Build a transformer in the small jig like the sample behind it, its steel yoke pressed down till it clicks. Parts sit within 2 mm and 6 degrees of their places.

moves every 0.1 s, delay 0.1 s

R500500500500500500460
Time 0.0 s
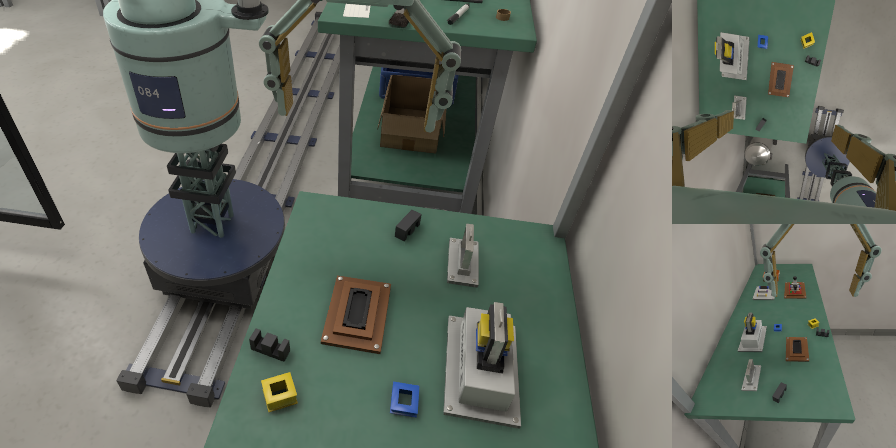C544 R506596396500600500402500519176e449457484

R498504497500498500460
R494510493500495500460
R490516487500491500460
R487520483500487500460
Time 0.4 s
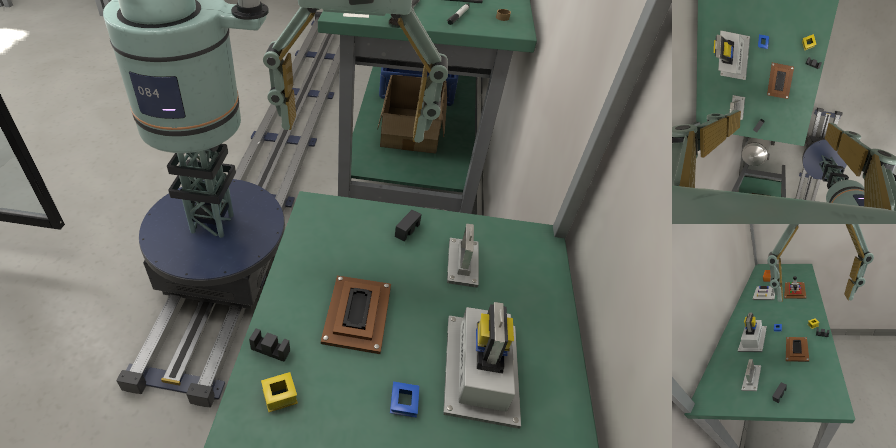C544 R504599394500600500401500514150e449458483

R486521481500483500460
R485522480500481500460
R484521479499481500460
R483521478499482500460
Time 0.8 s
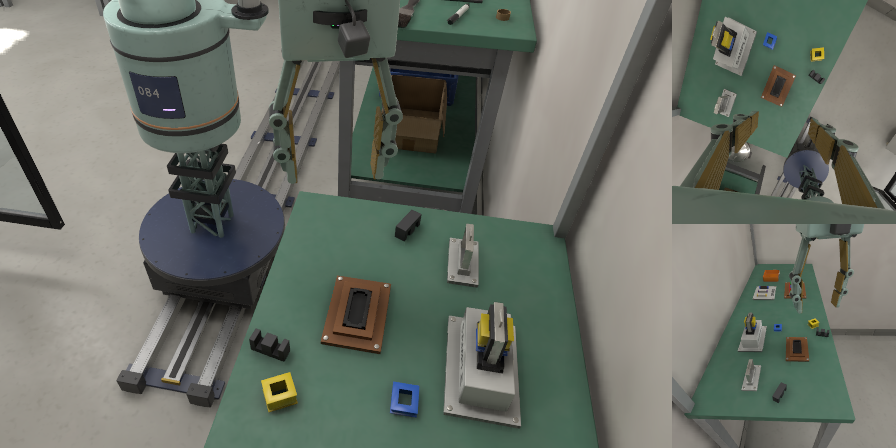C544 R498608386500600501401500488093e448463475

R483522478499482500460
R483522478499482500470
R483522479499481500500
R483521478499481500500
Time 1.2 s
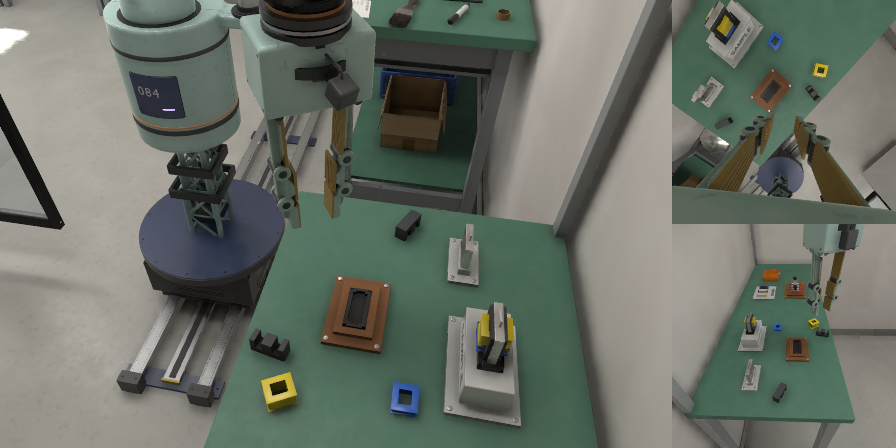C544 R491617377500600501408500461041e446469466

R484522478499481500500
R484523479499482500500
R484525481498482500500
R485526481498481500500
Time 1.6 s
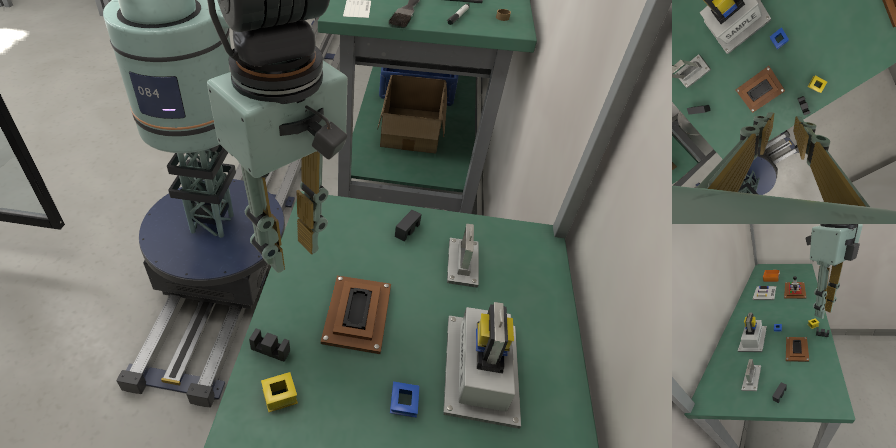C544 R484627367500600501422501437041e444476457

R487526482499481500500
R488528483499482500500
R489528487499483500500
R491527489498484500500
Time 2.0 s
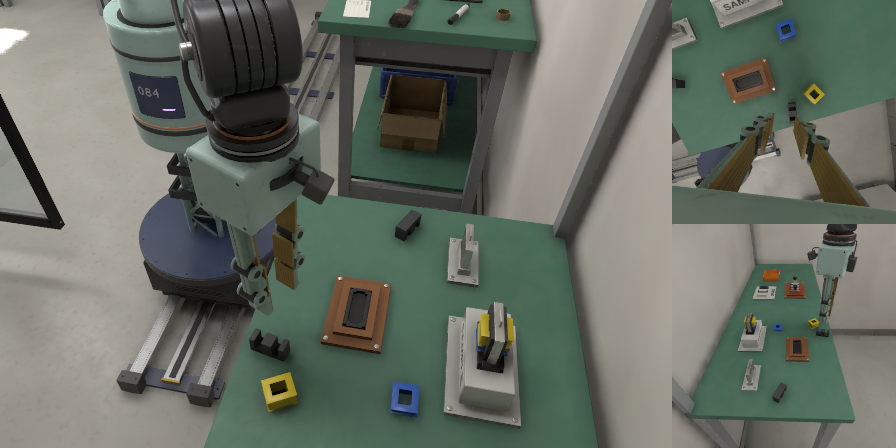C544 R478639360500600501443501418041e442484449

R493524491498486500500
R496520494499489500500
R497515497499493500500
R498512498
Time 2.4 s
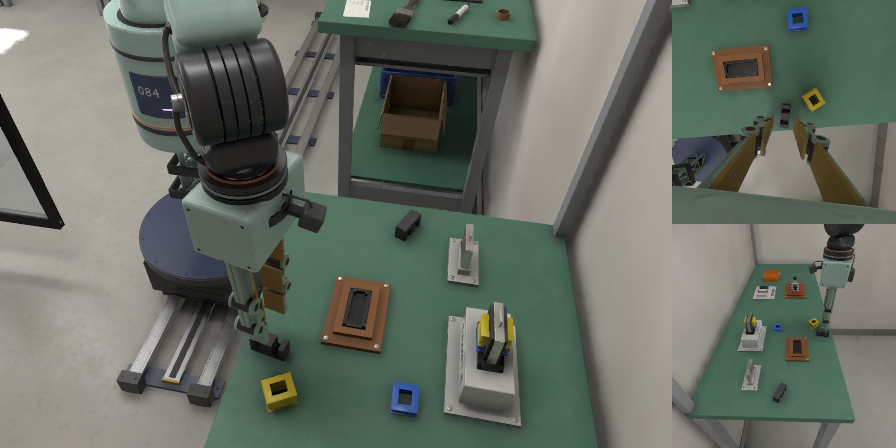C544 R476649357500600501460501408041e442491443

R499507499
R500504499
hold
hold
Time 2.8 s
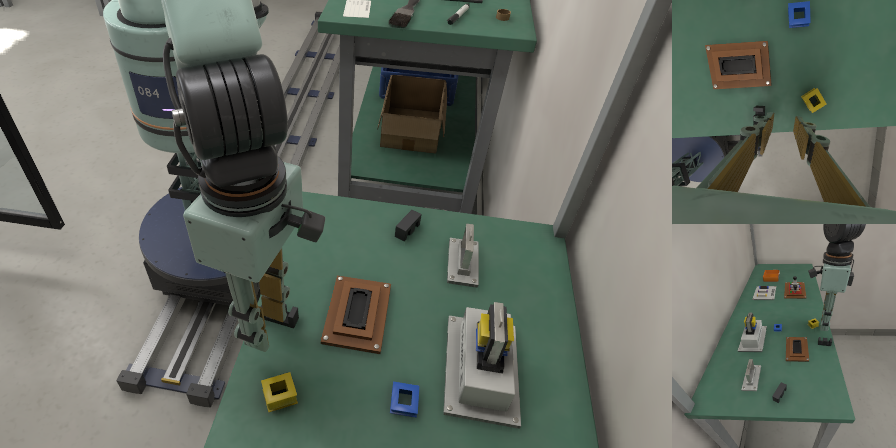C544 R475652356500600500461500408041e442493442

hold
R501500502
R502500509500499500500
R504499518500498500500
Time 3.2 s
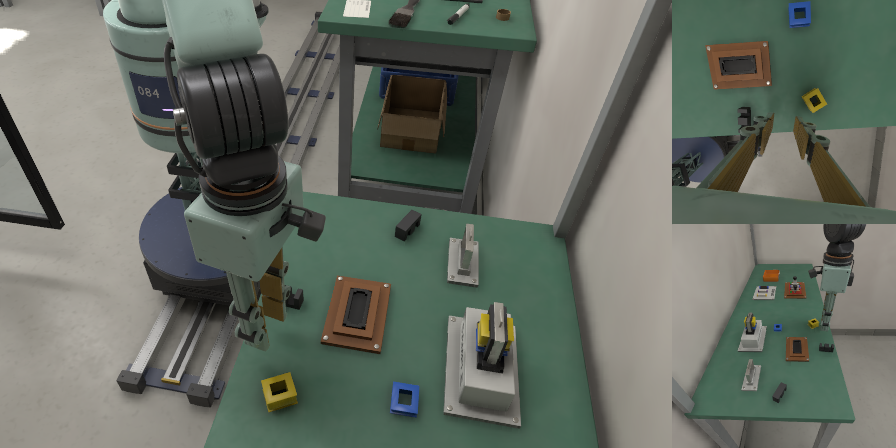C544 R475652357500600500461500408041e442493442

R506497525500497500500
R506497527500496500500
R505501523501496500500
R504504517501497500500
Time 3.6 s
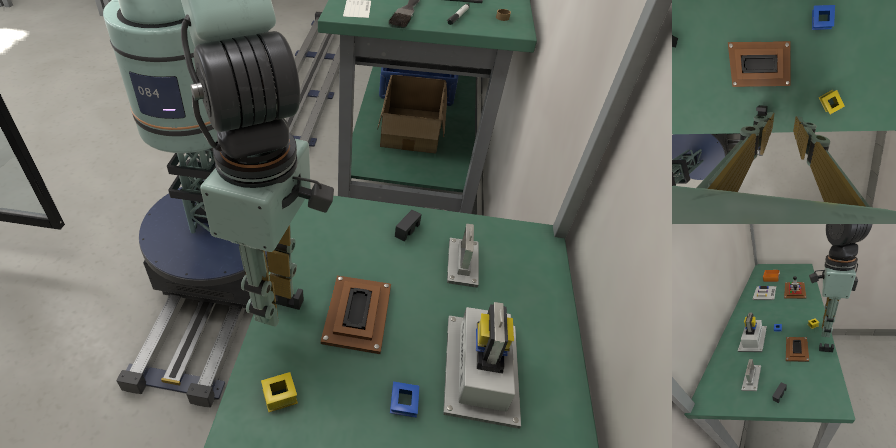C544 R478651367500600499466499406041e444487447

R502505511
R501504505
R500503501
R500503500
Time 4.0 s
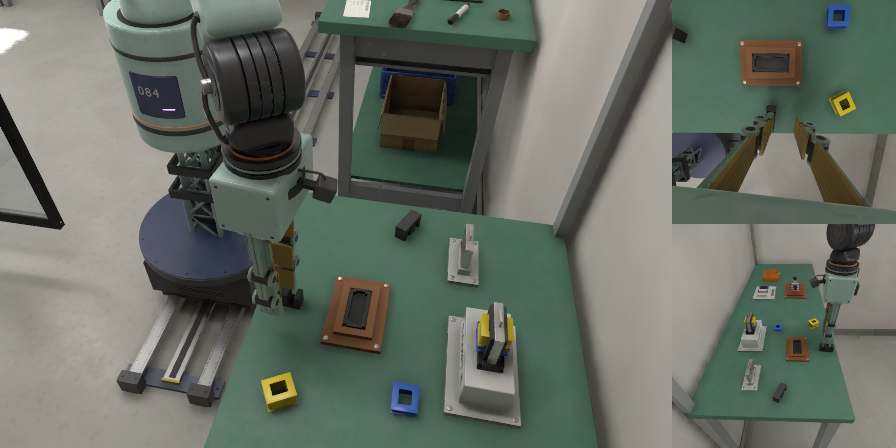C544 R479653371500600499468500405041e445485449

R500501501
hold
hold
hold
R501502508500499500500
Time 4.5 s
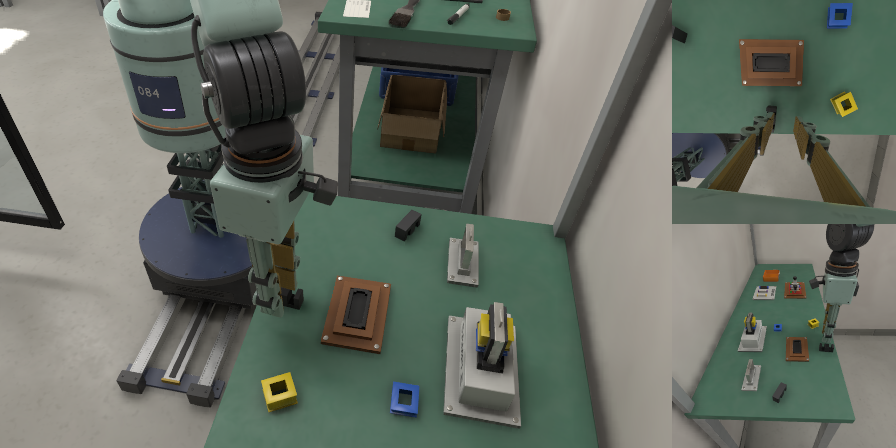C544 R479653371500600500468500405041e445486449

R503504516
R503504518500499501500
R502504515500499501500
R502509509
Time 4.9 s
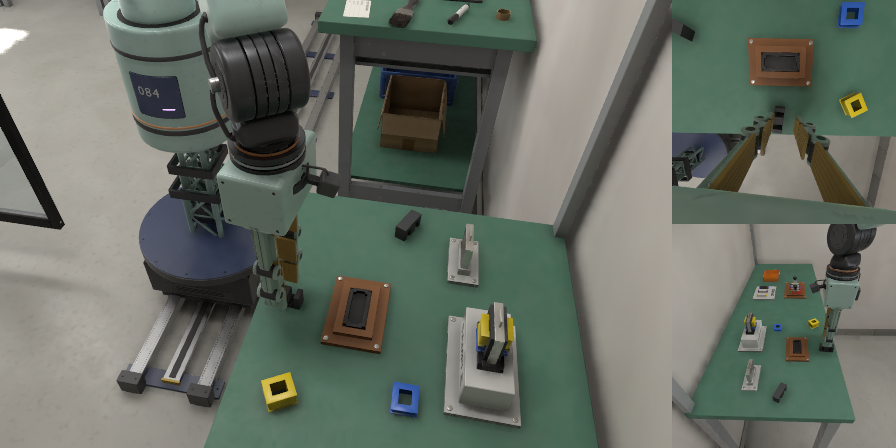C544 R480655377500600500469500405041e447484451

R501514504
R500514500
R500510499
R500505500
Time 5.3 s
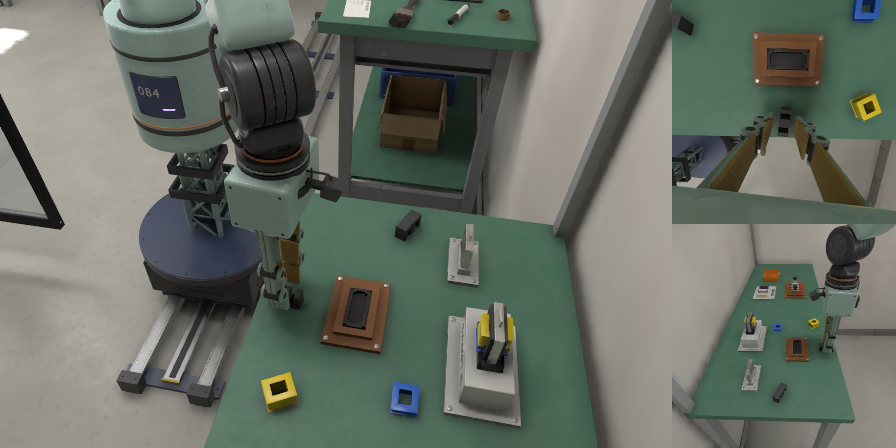C544 R480659379499600500470500405041e448486450

R500504500
hold
hold
hold
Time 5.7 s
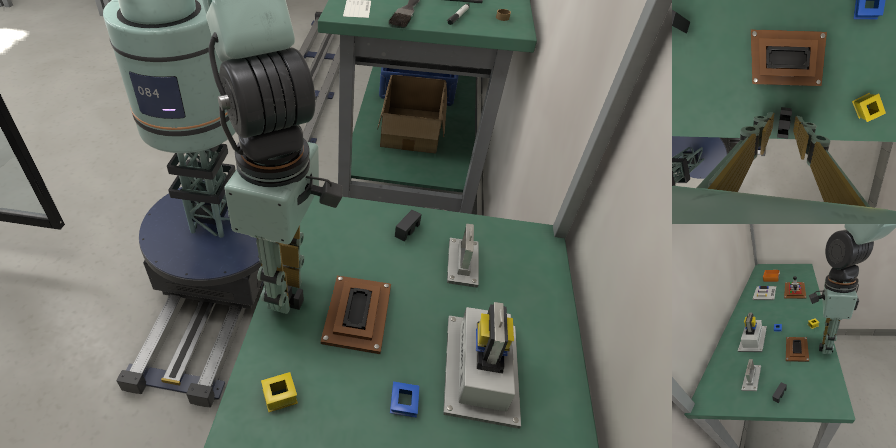C544 R480661379500600500470500405041e448487449

R500499500500500500473
hold
R500500500
hold
hold
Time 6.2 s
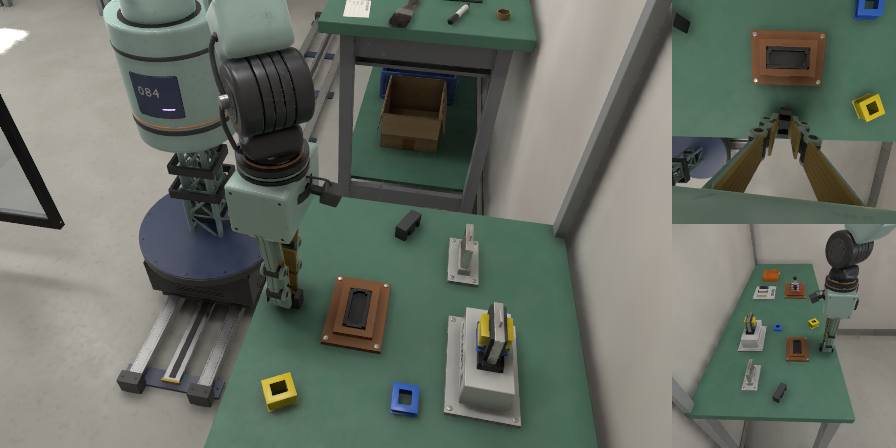C544 R480661379500600500470500405020e448487449

hold
R500499500
R500493500500500500490
R501486500500501500500
R503484499500506500500
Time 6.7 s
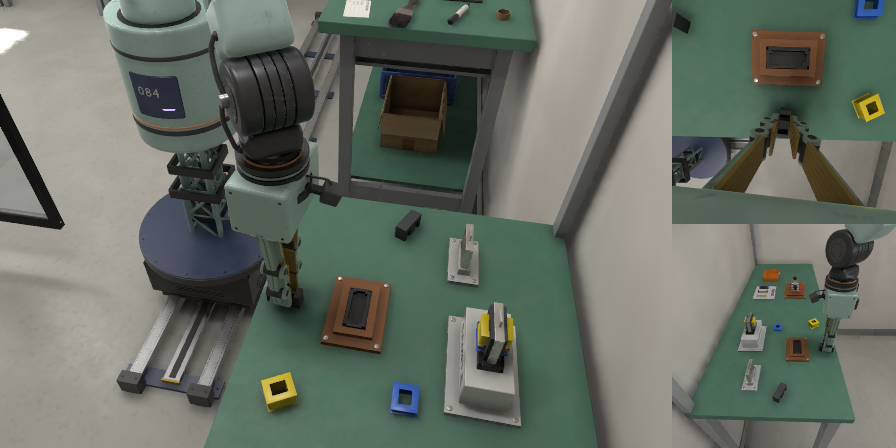C544 R480660379500600500470500405020e448486450

R507488498500512500500
R510491498500516500500
R511492498500518500500
R511493497500518500500
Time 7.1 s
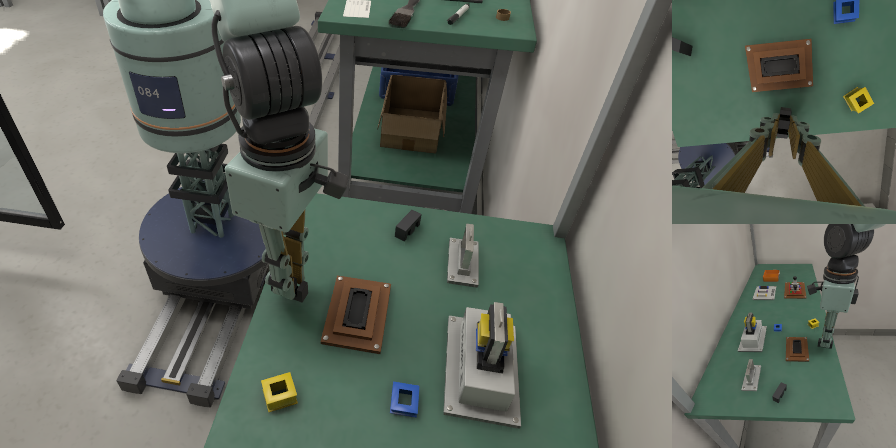C544 R482654378500600500455500411020e448484452

R512494496500518500500
R512495497500519499500
R513496497500519499500
R513497497500519499500
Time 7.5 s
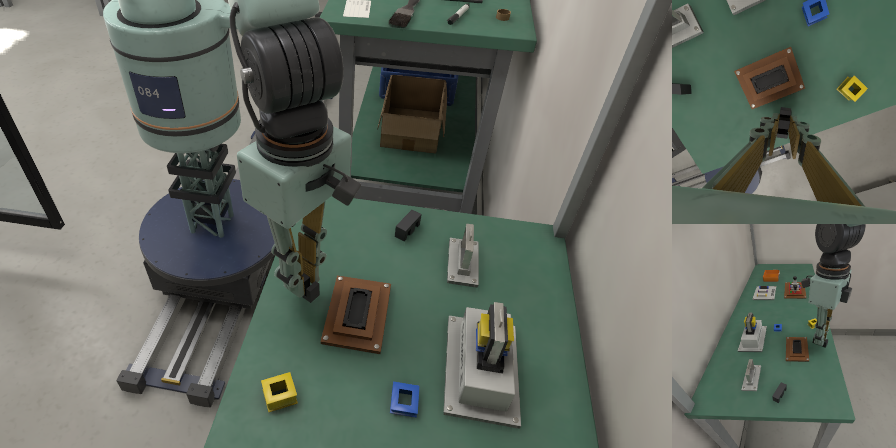C544 R487652377499600500432500427020e451485452

R514498497500519500500
R513499497500518500500
R514499497499518500500
R513500497499519499500
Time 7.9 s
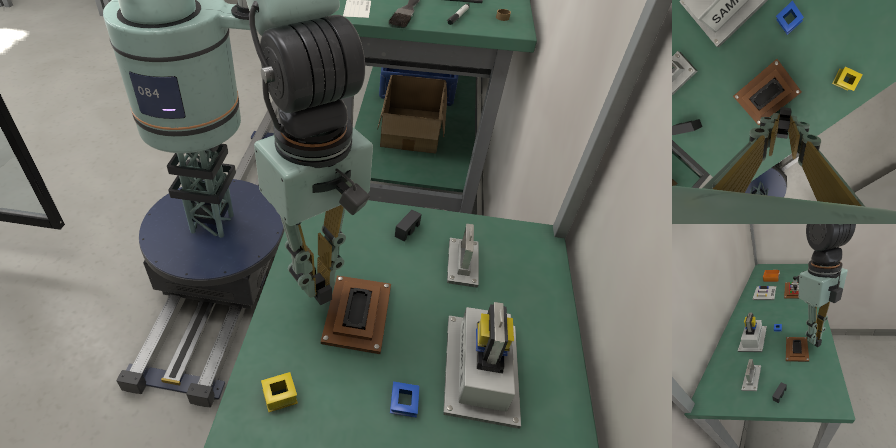C544 R493651376500600500414500449020e454486452

R513499497499519499500
R513500497500518500500
R514501497500518500500
R514502497500519500500
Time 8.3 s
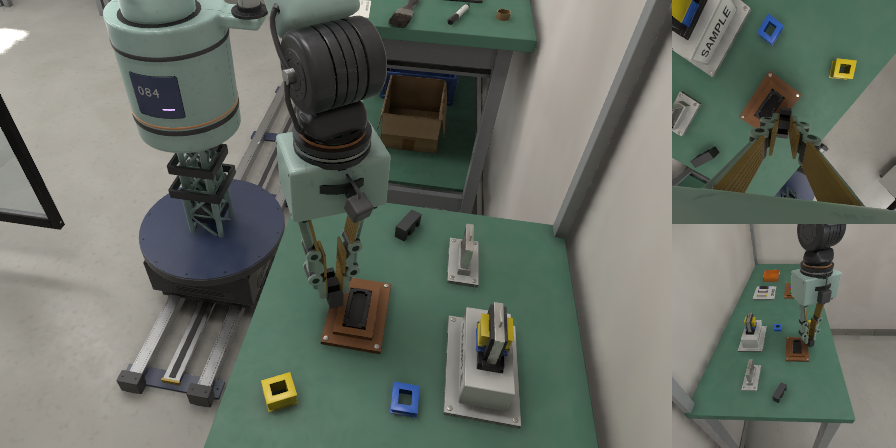C544 R499651374500600500403500475020e457488452

R513501497500519499500
R511503497499517499500
R510503497499515499500
R509503498500513499500
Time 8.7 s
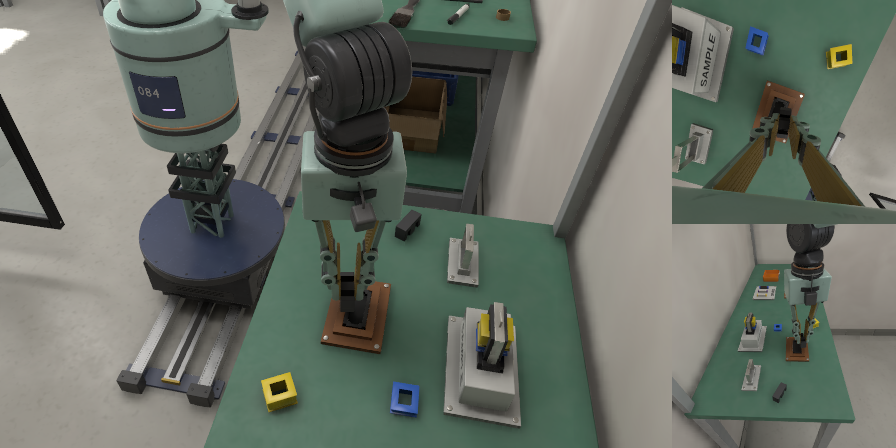C544 R504652373500600500400500503020e460491452

R507503499500510500500
R505503499500506500500
R504503499499503500500
R503503499
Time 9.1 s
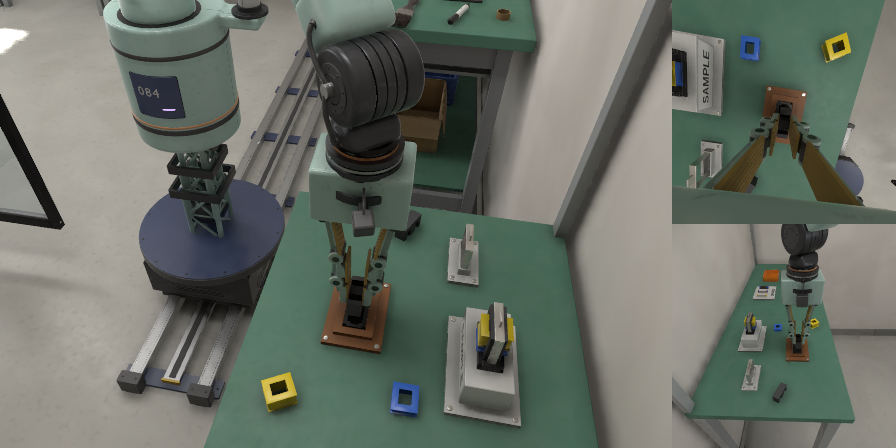C544 R508653372500600500402500518020e462493451

R502502500500501500500
hold
hold
hold
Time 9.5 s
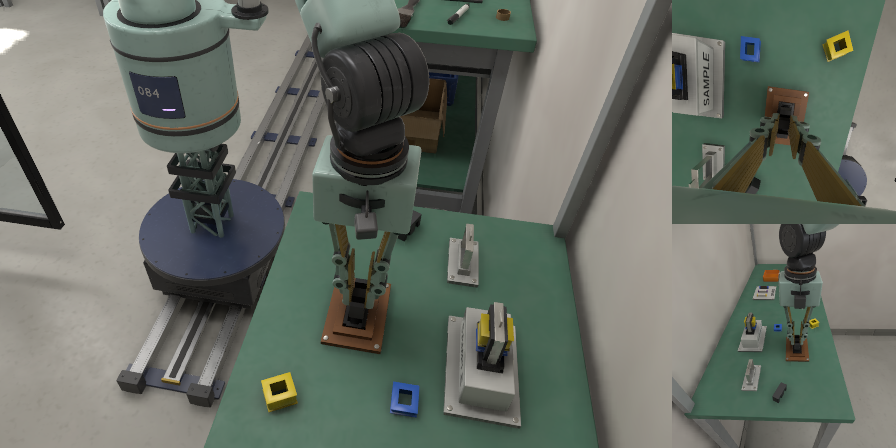C544 R509654372500600500402500520020e463494451

R499501500
R499503500
R500505500
R500505500
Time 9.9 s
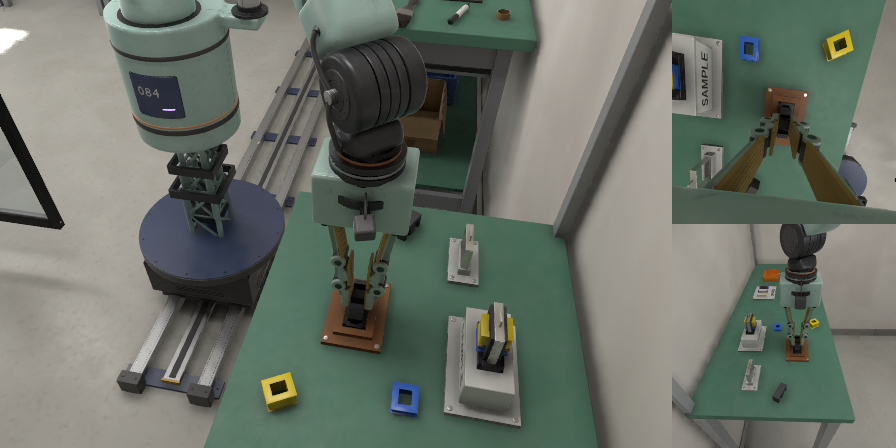C544 R508655372500600500402500520020e463495450

R500505500
R500504500
R500504500
R500502500
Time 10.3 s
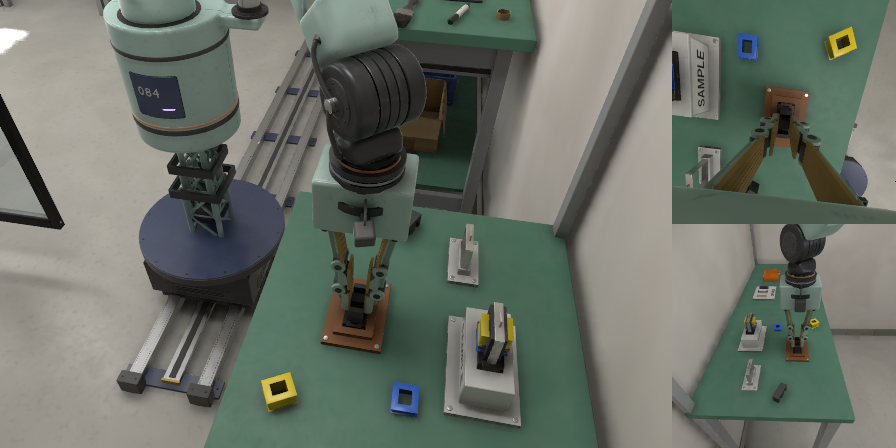C544 R508657372500600500402500520020e463496450

R500501500
hold
hold
R501501500500500500512
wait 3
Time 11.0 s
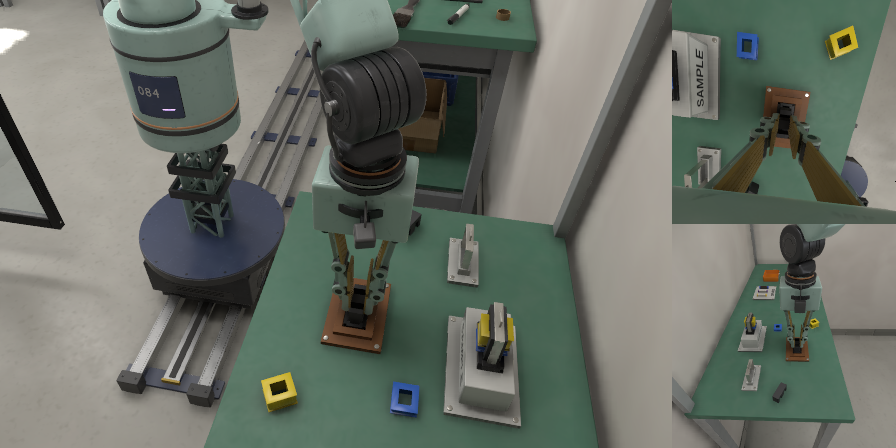C544 R508658372500600500402500520021e463496449

hold
hold
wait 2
R499489500500500500529
R500480499500501500500
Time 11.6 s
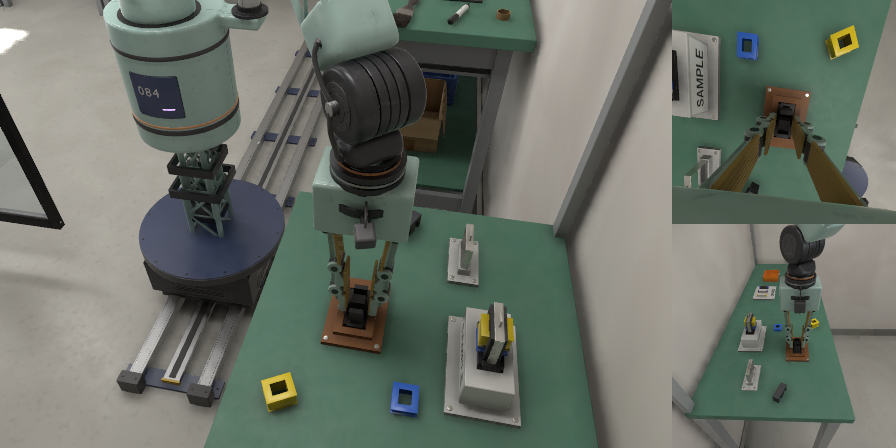C544 R508658372500600500402500520032e463496449

R502480495500506500500
R504490490501511500500
R505496487501515500500
R505496486500517500500
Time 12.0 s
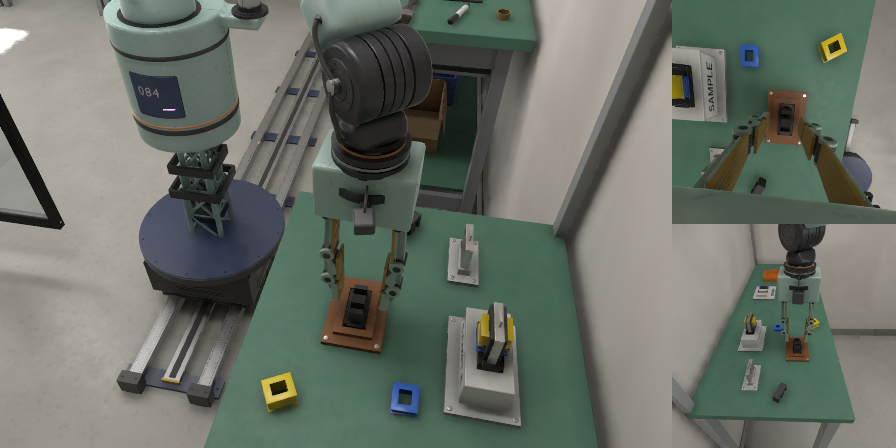C544 R509651370500600500404500528061e462494451

R507497486500518500500
R506498486500519500500
R506498485499518500500
R506499485499518500500
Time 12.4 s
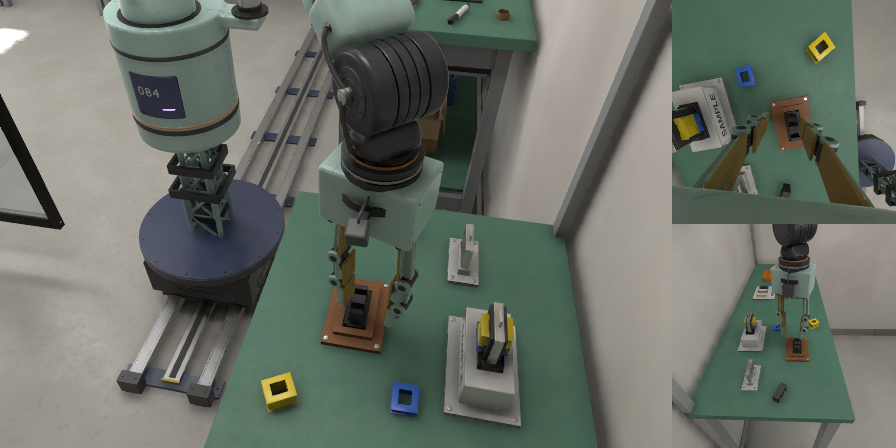C544 R512650364500600501415499553061e463499448

R506499485499518499500
R506499485499518499500
R506499485499518500500
R507501485500518500500
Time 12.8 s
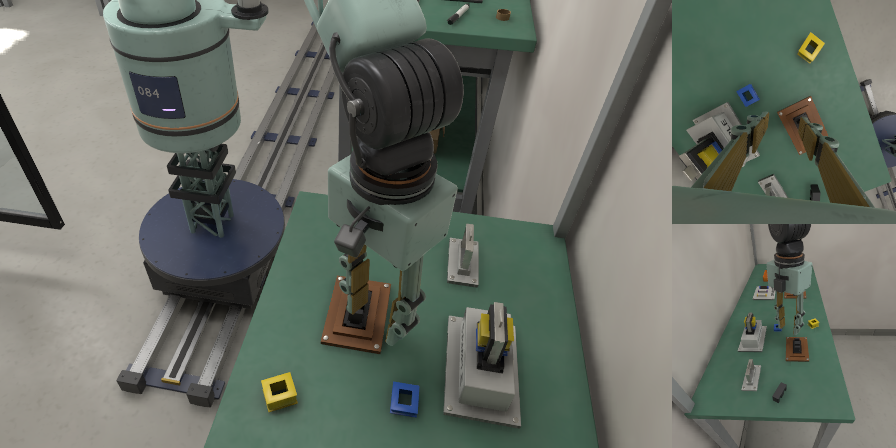C544 R514649357500600500433500574061e464503445

R506501485499518500500
R505501485499518500500
R506501486499518499500
R506501485499518499500
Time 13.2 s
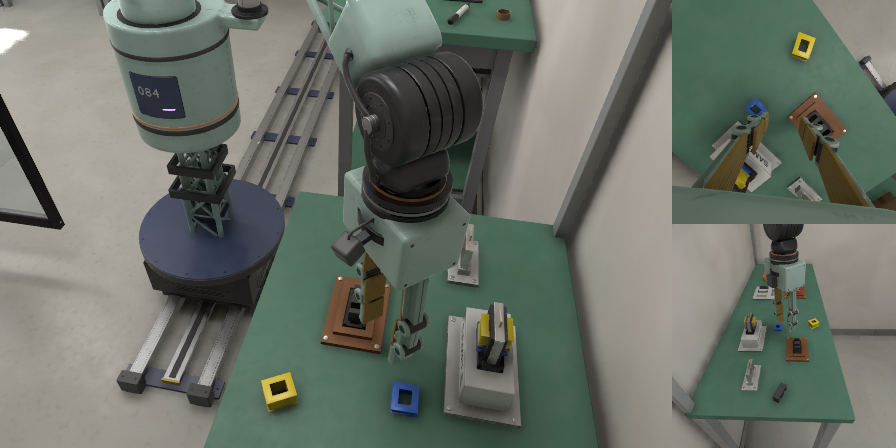C544 R517649351499600501455499590061e466510441

R506501485499518500500
R507503485500518500500
R506503485499518500500
R505504485499518500500
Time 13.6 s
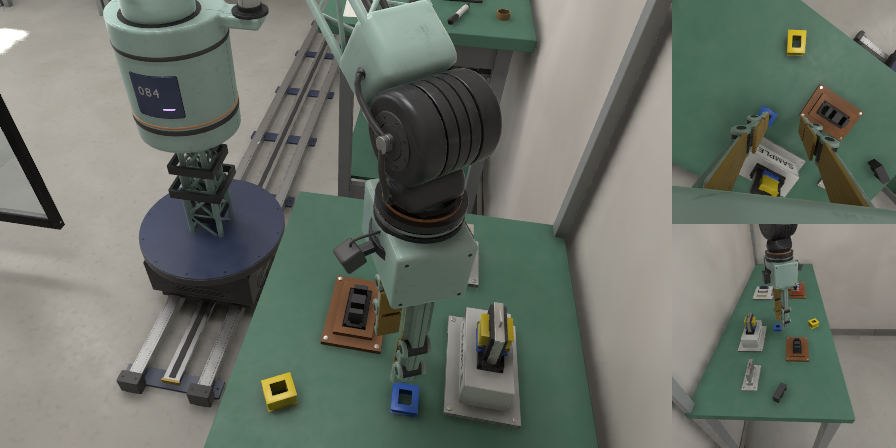C544 R520649345500600501482499598061e467517438

R506504487499517499500
R505505489499515499500
R504504491499512500500
R503503492499509500500
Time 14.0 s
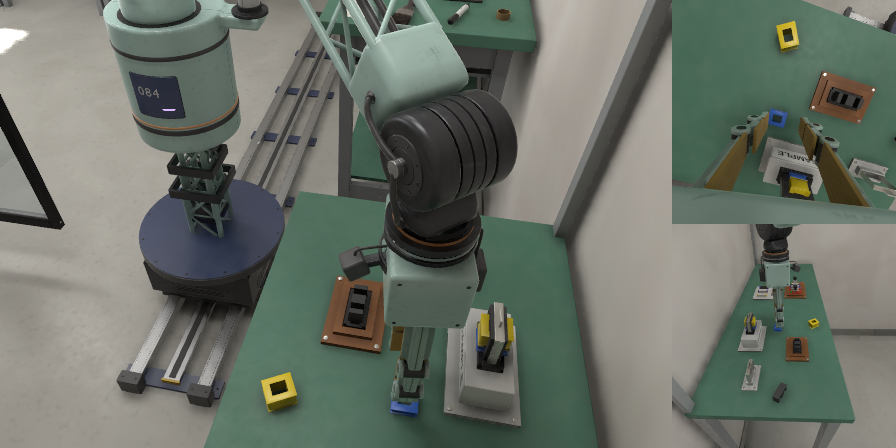C544 R522651339500600501507499600061e468525435

R502505494499506500500
R501504495
R502503497
R501502498
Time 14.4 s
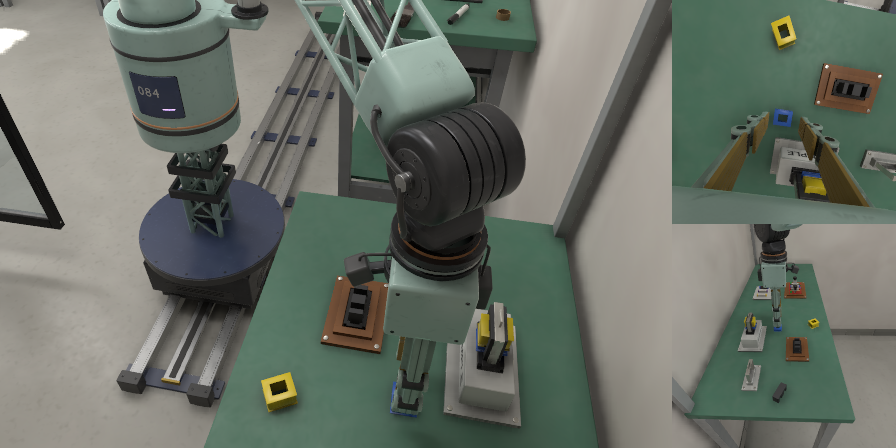C544 R523653336500600500517500599061e469529433

hold
hold
hold
hold
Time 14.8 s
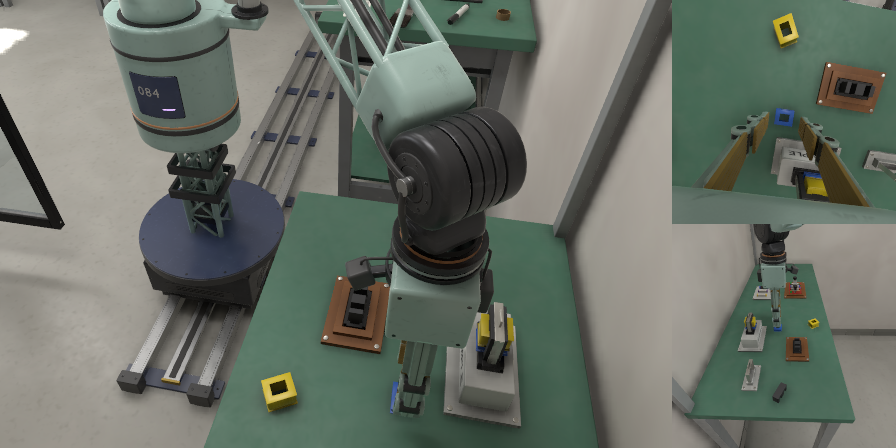C544 R523653336500600500517500599061e469529433

R500508500
R500517500500501499500
R500521500
R499516500
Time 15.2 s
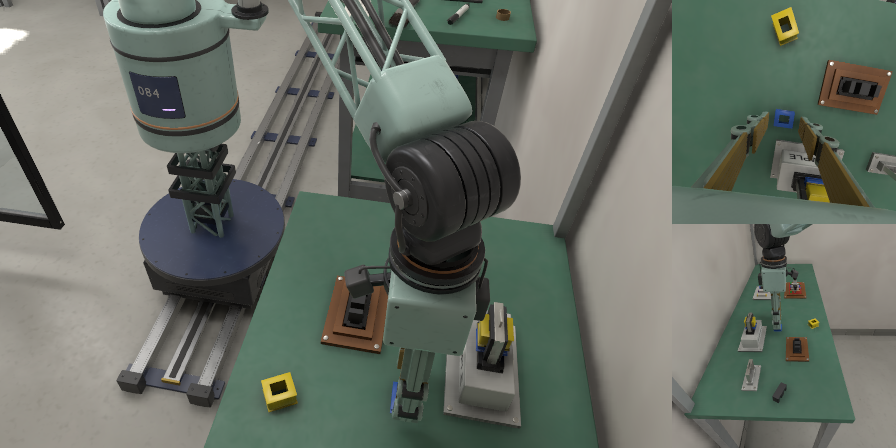C544 R523658336500600500518500598061e469531433

R500510500500500500500
R500507500
R500505500
R500503500
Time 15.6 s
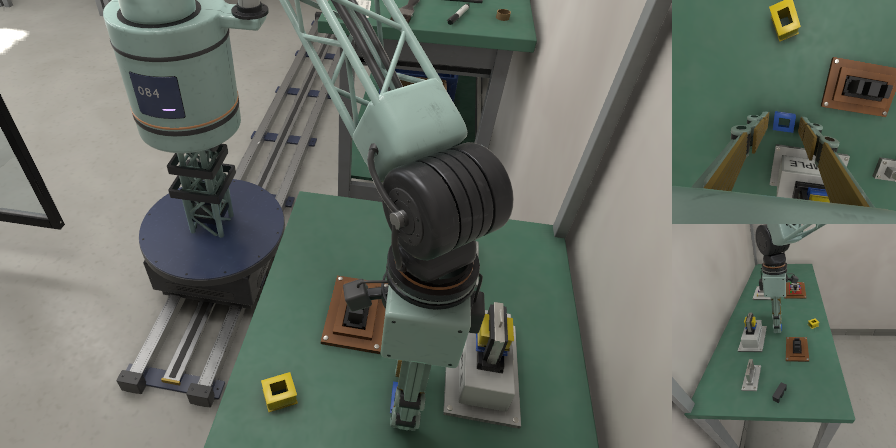C544 R523662336500600500518500598061e470534432

hold
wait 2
R500500500500500500476
hold
hold
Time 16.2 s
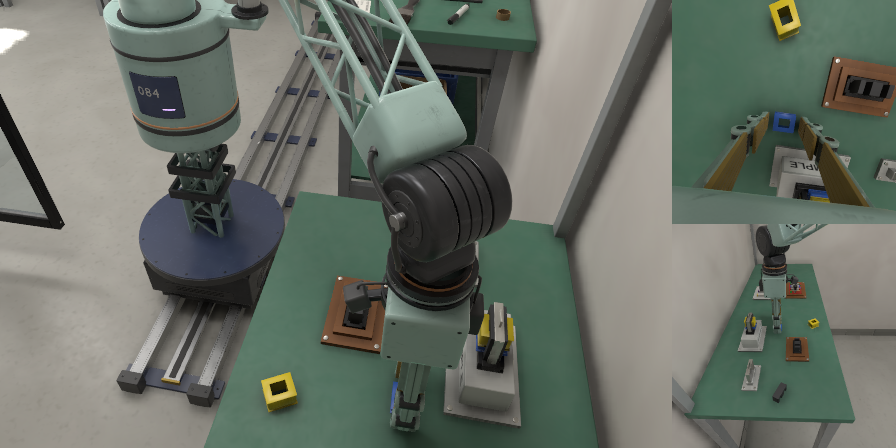C544 R523663336500600500518500598061e470534432

hold
hold
hold
R500499500
R500492500500500500494
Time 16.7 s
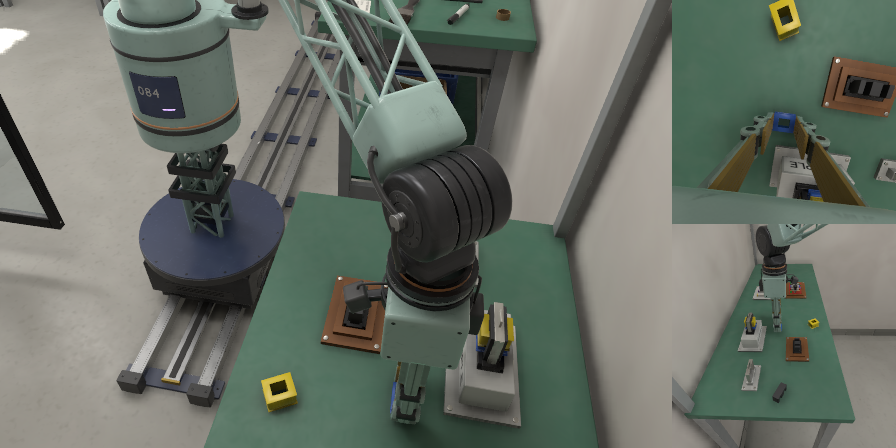C544 R523663336500600500518500598040e470534431

R499485500500499500500
R498482503500494500500
R497485506500489500500
R496487510500485501500
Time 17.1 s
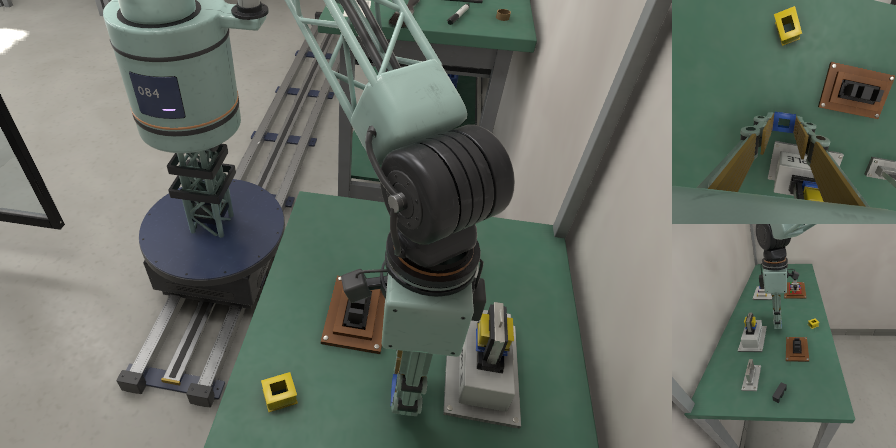C544 R523657336501600500512500599040e469530433

R496487512501483501500
R496488513501482500500
R495491513501481500500
R494492514501481500500
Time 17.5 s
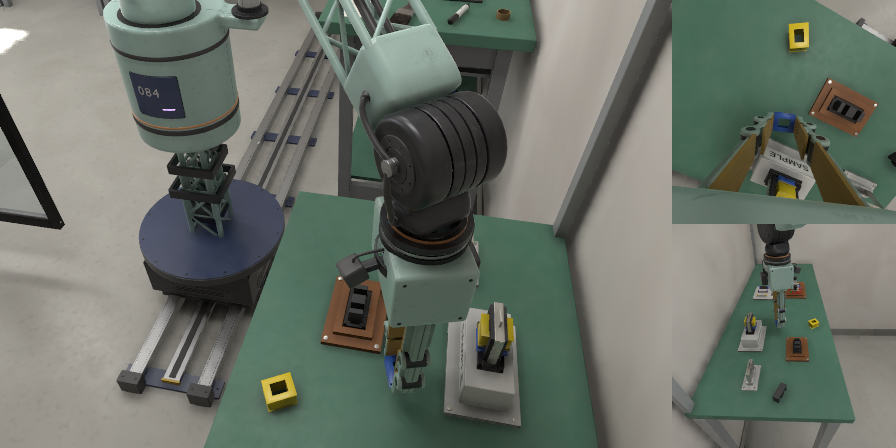C544 R521652342500600499486501599040e468522436

R494493515501482501500
R494493515501482501500
R494495515501482500500
R494496515501482500500
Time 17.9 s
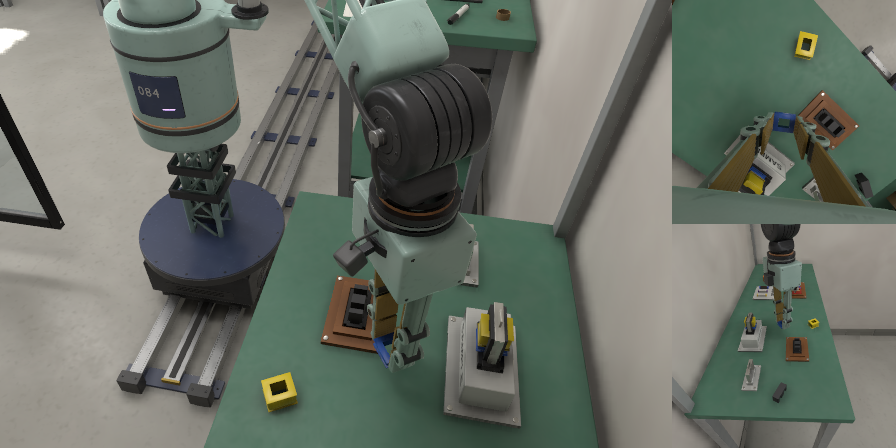C544 R518650348500600500459501591040e466513440

R493496516501482500500
R494497516500481501500
R493497517501482501500
R494498517501482501500
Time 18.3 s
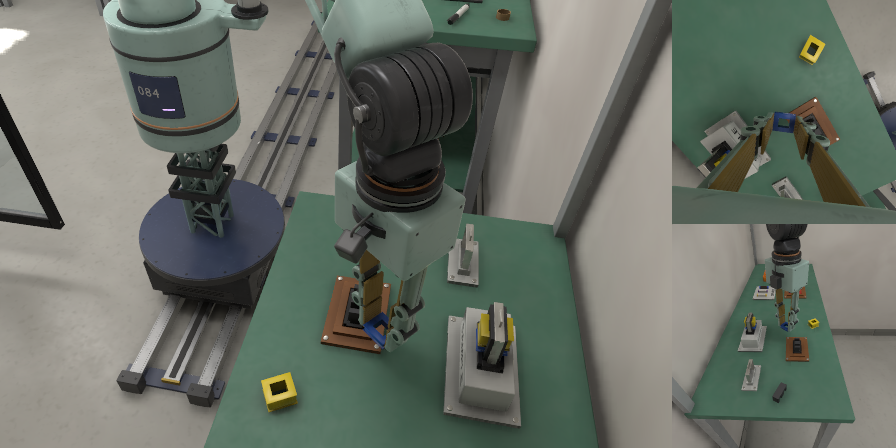C544 R515648355500600499435501576040e465505444

R494498516501482500500
R494499516501481500500
R493501516501482500500
R494500516501482501500
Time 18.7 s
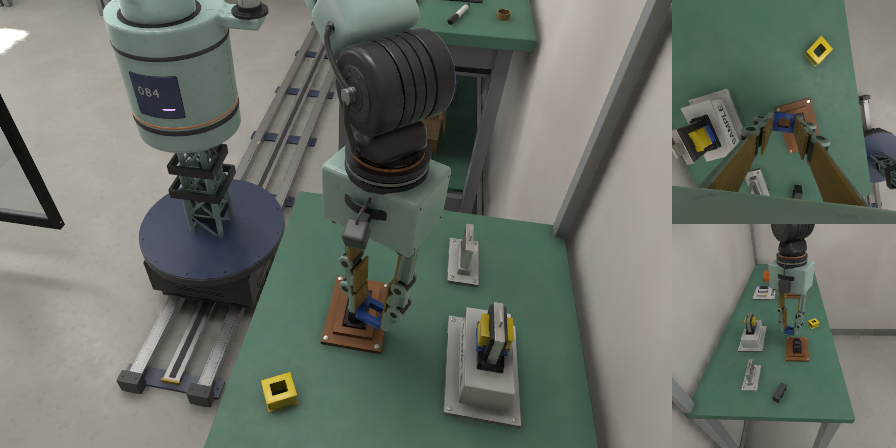C544 R513648362501600500416501555040e463499447

R494501516501482501500
R494502514501483501500
R495503512500485500500
R496503510501488500500
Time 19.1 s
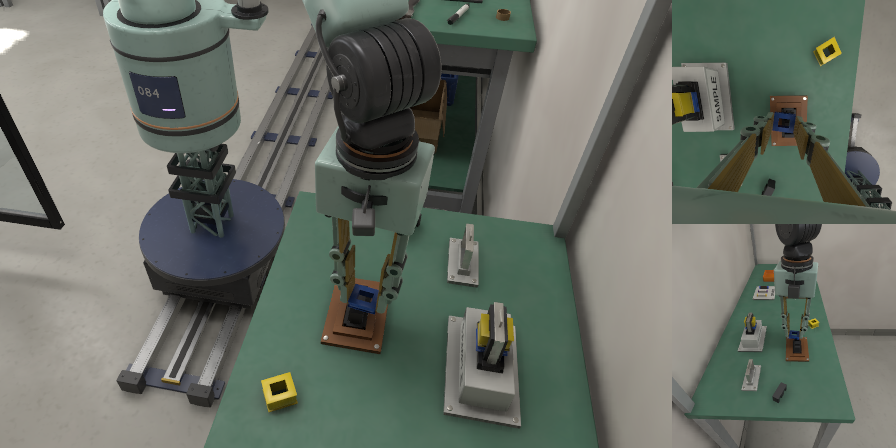C544 R510649368500600500405500531040e462495450

R497503508501491500500
R497503507501495500500
R498504506500498500500
R499503503
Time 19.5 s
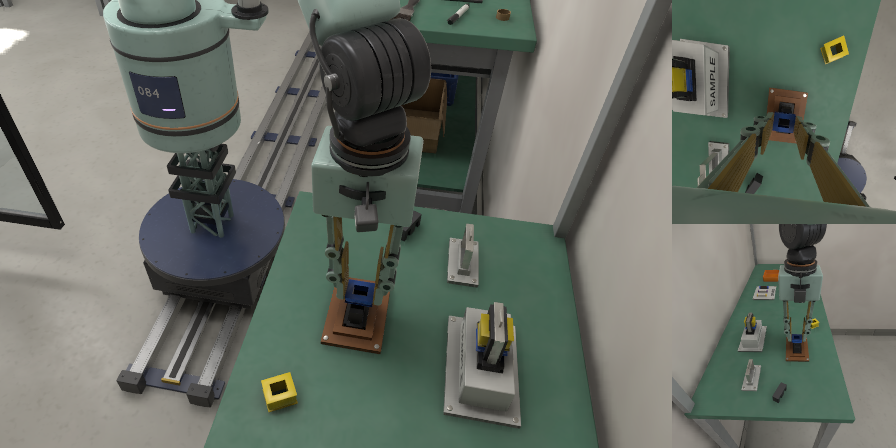C544 R509650372500600500402500520040e462493451

R499502501
hold
hold
hold
R500501500
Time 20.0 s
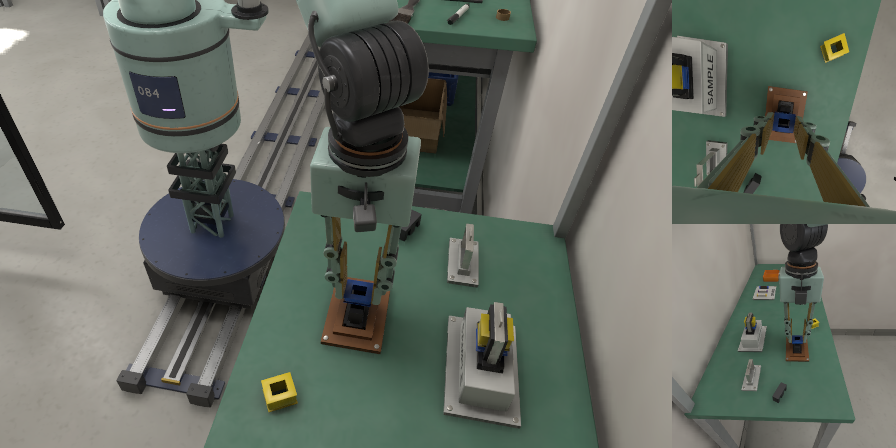C544 R508651372500600500402500520040e462492452

R500503500
R500504500
R500505500
R500505500
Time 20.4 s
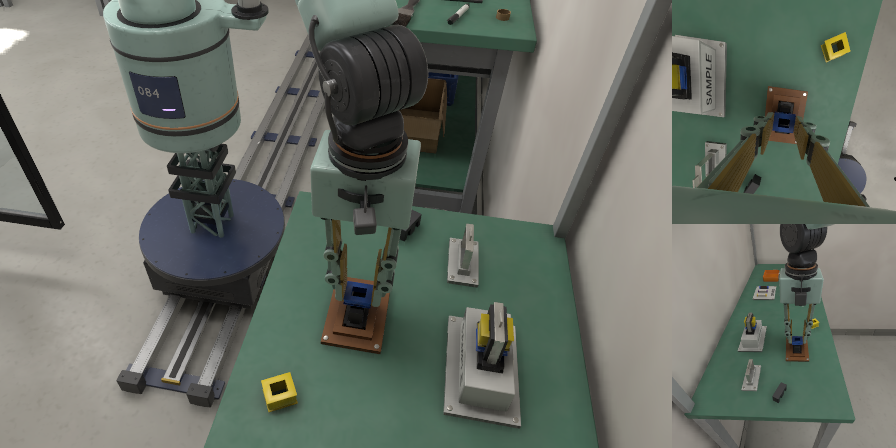C544 R508652372500600500402500520040e462493451

R500505500
R500505500
R500505500
R500505501
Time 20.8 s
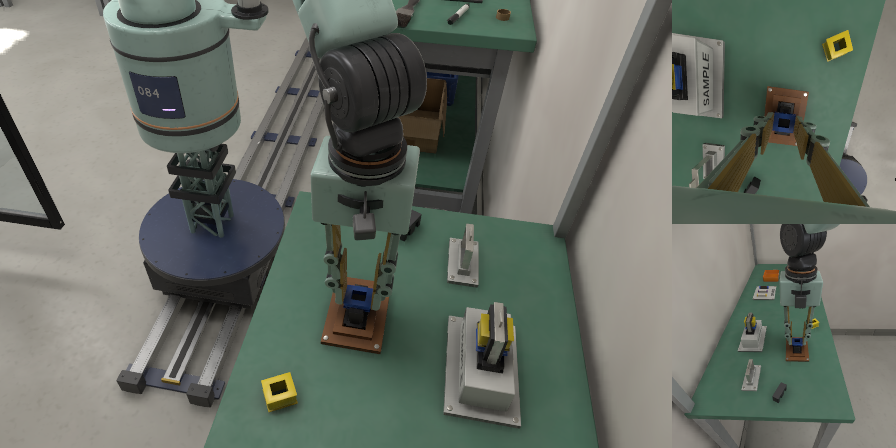C544 R508654372500600500402500520040e462494450

R500504501
R500505500
R500505500
R500504500
